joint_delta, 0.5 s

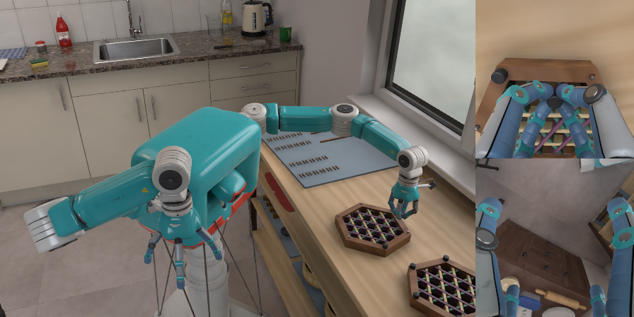R joints 169 108 -128 110 120 -115 -1, 304 -446 344, 0 0 -100, 83 56 0, 126, tips 0 -73 123, 72 0 123, 0 72 123, -72 0 123. L joints 87 48 -76 62 -86 86 25, 606 287 74, 0 -1 -100, 99 -11 0, 10, tips 0 12 122, 11 0 123, 0 -12 122, -12 0 123. Torso joints 315. Base. Camera 767 -946 974, -46 72 -51, 85 53 -3

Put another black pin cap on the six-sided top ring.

R500500500499500500500500t500500500m500500500 L526385497316495504391490t500492496i487500493m500512494r513500493 B500500500
